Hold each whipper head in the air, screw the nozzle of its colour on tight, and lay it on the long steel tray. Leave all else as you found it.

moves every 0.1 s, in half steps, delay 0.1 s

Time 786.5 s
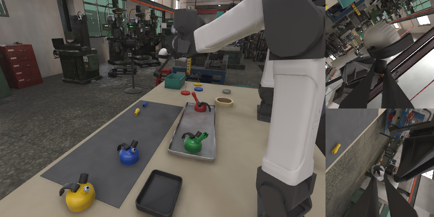C525 R512530440423540450504425434014 L507511435501495600436424497018

R524484509567502492500
R518476504552502497500
R511470500535500502500
hold
R506474500
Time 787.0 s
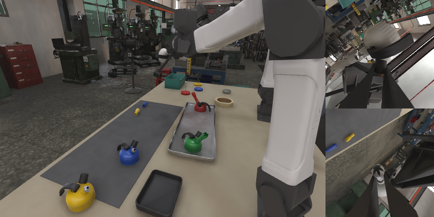C525 R513528439425555464502447415014 L507511435501495600436424497018

hold
R506478500
R504480499 L498468499509500505500
R501488503507500505500 L502466501507502509500
R497498508508500503500 L504464501509504512500
R495500509 L504462499508504513500
R495500509508502503500
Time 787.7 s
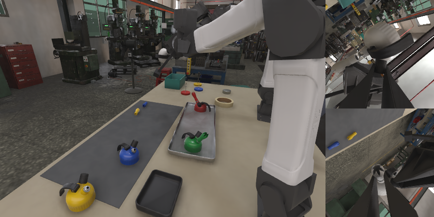C525 R513528440425557466501449414014 L507511435502495600436424497018

hold
R497498508
hold
hold
R497496503500506500500 L508468501508506503500
R497496501495510496500 L515470501508508496500
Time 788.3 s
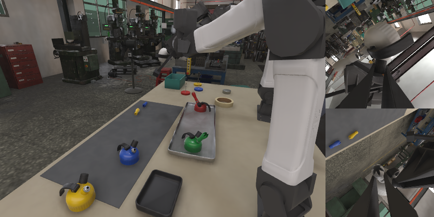C525 R513528441425557467500451413014 L507511435502495600437422497018

R497496501493512495500 L516472502508510495500
R498496499491512495500
hold
R498496499494506498500
hold
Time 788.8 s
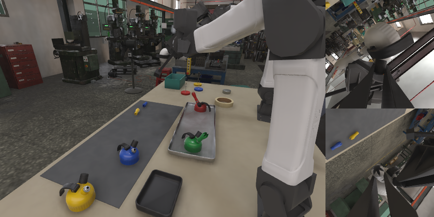C525 R513528441425558468496448415014 L508511435504495600435424499018

hold
R499496497501496503500 L503466499508502507500
R500494494504490506500 L498464499508500513500
R502494494504488506500 L496464499
L496464499509498516500
R502494494502490505500
L498466499509500512500
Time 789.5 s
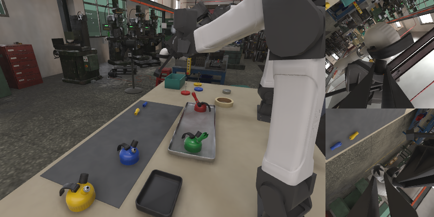C525 R513528441425557468498449414014 L508511435504495600436423498018

hold
hold
R496492501499502504500 L503468499509502505500
R490488505499508504500 L507470498508506501500
R487488506497510503500 L509470499
L511468500
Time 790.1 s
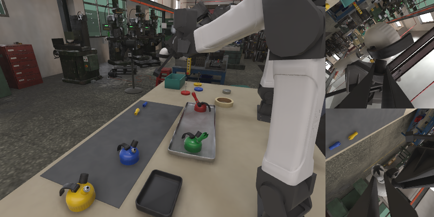C525 R513528440425557467499449414014 L508511435504495600437422498018

hold
L507470498508504501500
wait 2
R484466496472500518500 L503468499508502503500
R476446489445498529500 L499468497509500505500
R477434487416494538500
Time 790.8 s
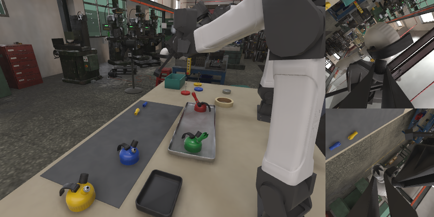C525 R513528441424557468496447415014 L509511435505494600436423499018

R481430489398492540500
R483442494397492537500
R485458501406492532500
R489466502420494527500
R494474506435494521500
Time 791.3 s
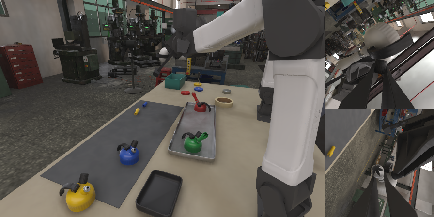C525 R510528440419527448503413450014 L508511435505494600437423499018

R495486507450496516500
R500496506464496511500
R513494500480496508500
R525488494491494507500
R528488493498494506500
